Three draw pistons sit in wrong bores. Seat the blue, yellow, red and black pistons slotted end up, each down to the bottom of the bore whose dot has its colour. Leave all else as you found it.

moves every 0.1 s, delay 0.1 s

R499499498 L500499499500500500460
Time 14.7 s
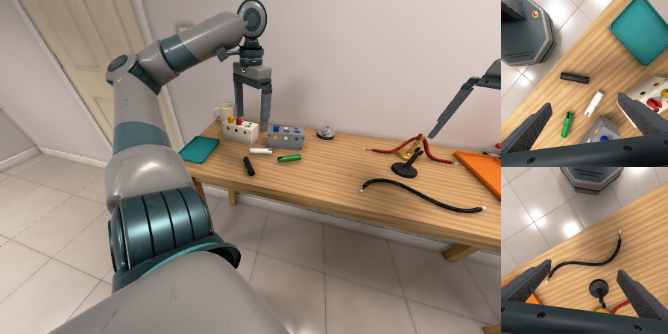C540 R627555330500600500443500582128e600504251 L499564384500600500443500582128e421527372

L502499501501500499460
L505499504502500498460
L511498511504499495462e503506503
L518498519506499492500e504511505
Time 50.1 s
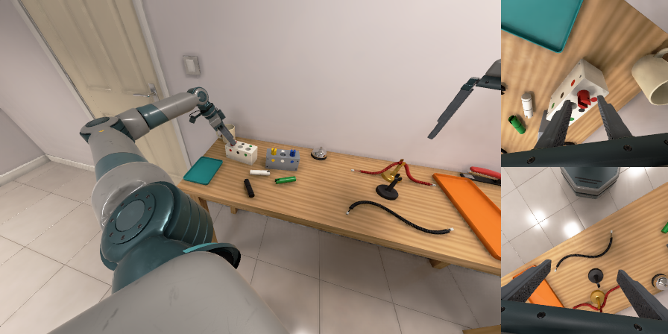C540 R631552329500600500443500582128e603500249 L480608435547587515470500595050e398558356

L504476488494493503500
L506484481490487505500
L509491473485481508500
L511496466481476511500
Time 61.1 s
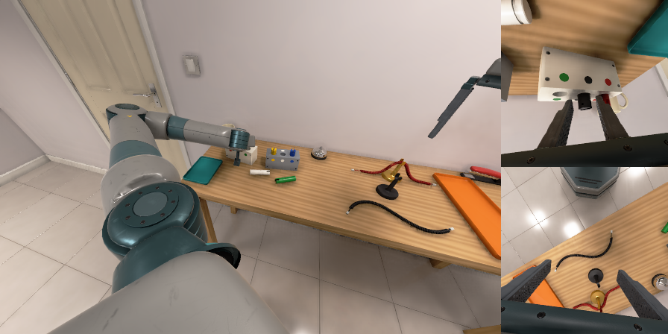C540 R631552329500600500443500582128e603500249 L490612430496557582400500495044e410552366

L500483498
L500472498
L499461497
L497454494500500500500
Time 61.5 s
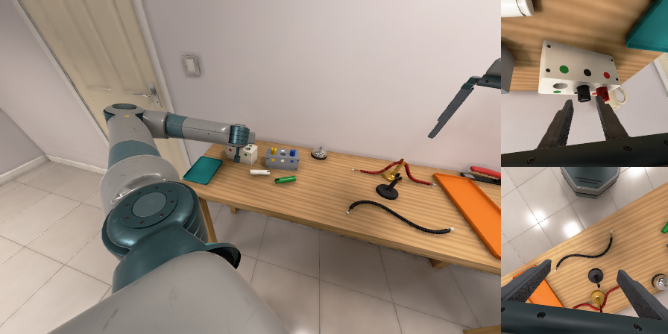C540 R631552329500600500443500582128e603500249 L490603430497557582400500495044e409551365

L495453490500500500536
L492456484
L491462482500500500500
L491469483
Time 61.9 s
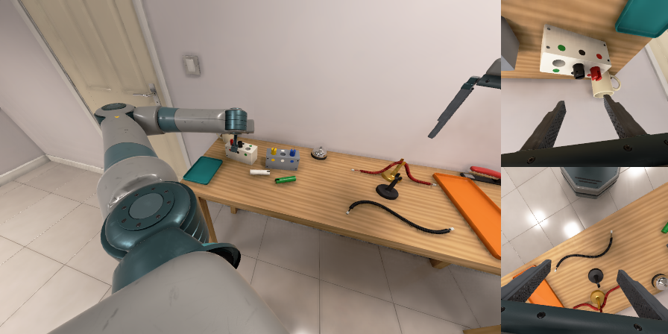C540 R631552329500600500443500582128e603500250 L487589426497558582400501496080e405551363

L494478488
L497487493
hold
hold
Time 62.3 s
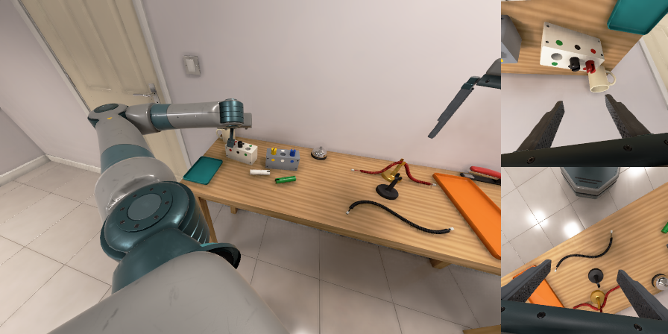C541 R627558333500600500442500582128e600507254 L482591427496558582400501495080e400557364

hold
hold
hold
hold
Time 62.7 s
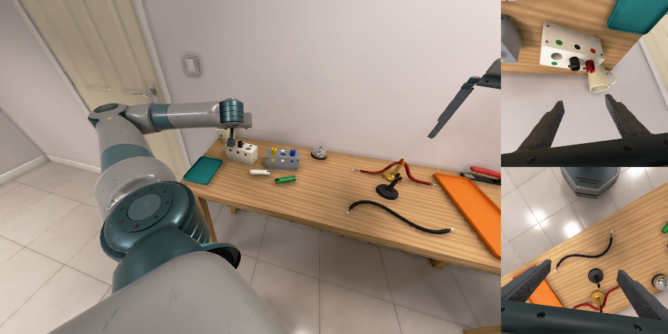C540 R631552329500600500443500582128e603500250 L486585424497558582400501496080e404551362

hold
hold
hold
hold
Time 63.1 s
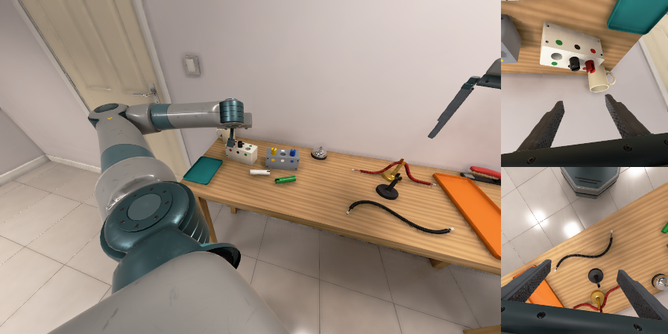C540 R631552329500600500443500582128e603500250 L486585424497558582400500496080e404551362

done
